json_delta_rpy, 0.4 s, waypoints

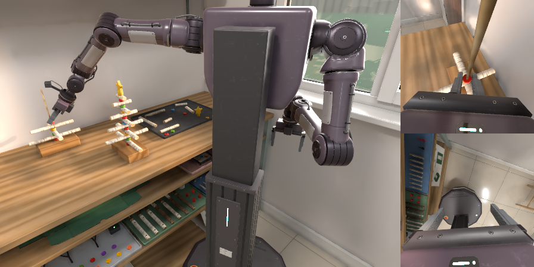R 307 -105 23, 0 0 -100, 0 -100 0, 110. L -113 874 144, -45 50 -74, 74 67 0, 21. Base. Camera -751 -184 611, 80 39 -47, 43 -90 -1

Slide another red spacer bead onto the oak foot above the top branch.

{"right": {"position": {"x": 0.6, "y": 0.1, "z": -0.1}, "rotation": {"roll": 0.0, "pitch": 0.1, "yaw": 0.0}}, "left": {"position": {"x": 0.4, "y": -0.5, "z": 0.8}, "rotation": {"roll": 0.0, "pitch": 0.0, "yaw": -0.5}, "grip": 0.32}, "base": {"forward": 0.1, "left": -0.1, "turn_left": 0.0}}
